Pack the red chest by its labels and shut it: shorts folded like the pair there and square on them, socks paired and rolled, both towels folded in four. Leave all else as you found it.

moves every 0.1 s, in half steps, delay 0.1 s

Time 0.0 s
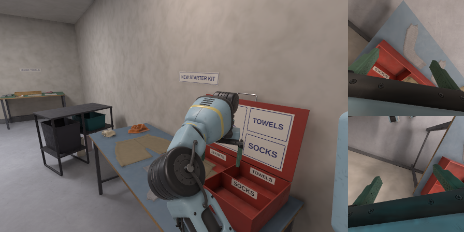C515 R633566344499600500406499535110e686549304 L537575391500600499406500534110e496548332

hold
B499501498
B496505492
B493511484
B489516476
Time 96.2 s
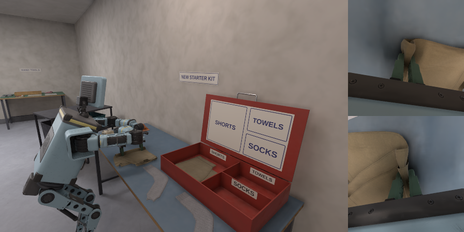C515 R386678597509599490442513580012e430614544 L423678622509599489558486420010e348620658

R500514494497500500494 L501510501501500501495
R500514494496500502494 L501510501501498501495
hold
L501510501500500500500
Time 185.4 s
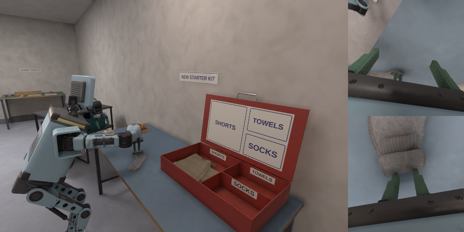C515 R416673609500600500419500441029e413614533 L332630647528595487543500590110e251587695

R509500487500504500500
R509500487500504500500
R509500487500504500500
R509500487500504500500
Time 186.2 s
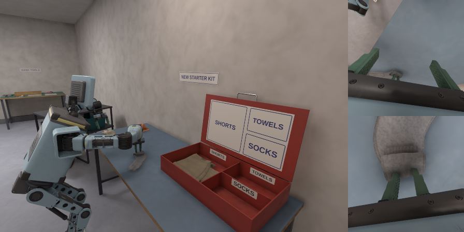C515 R420673603500600500416500446029e414614527 L332630647528595487543500590110e251587695

R503500497
hold
hold
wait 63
R503500494500502500500
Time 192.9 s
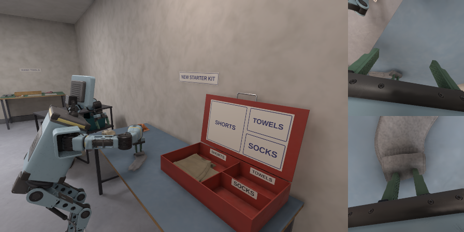C515 R421673602500600500415500447029e414614526 L332630647528595487543500590110e251587695

R507500490500504500500
R509500487500504500500
R509500487499504501500
R509502487499504501500
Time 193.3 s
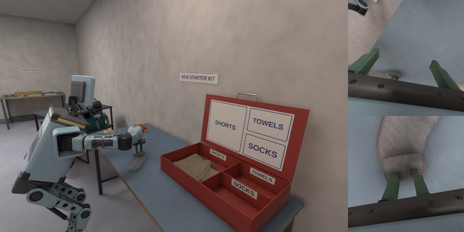C515 R422673600500600500414500449029e414614524 L332630647528595487543500590110e251587695

R508502488500506500500
R507500487
R507500487500504500500
R509500487500504500500
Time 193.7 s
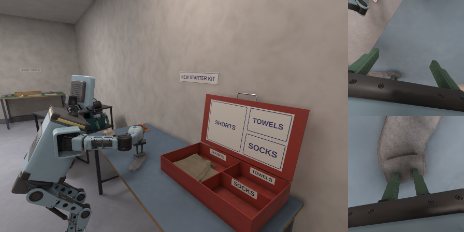C515 R424673597500600500412500452029e415614522 L332630647528595487543500590110e251587695

R509500487500504500500
R508502488500504500500
R508502488500506500500e501494487
R508500486500506500500
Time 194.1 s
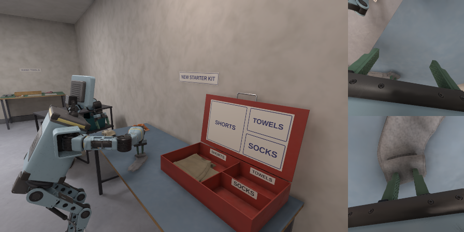C515 R426674594500600500411500455029e415615519 L332630647528595487543500590110e251587695

R508500486500506500500
R507502487500506500500
R507502487500508500500
R508502486500508500500
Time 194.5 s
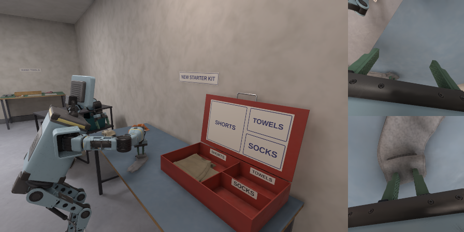C515 R428674591500600500408500460029e415614516 L332630647528595487543500590110e251588695

R508502486500506500500
R507502487500506500500
R507498487500506500500
R505486488500504500500
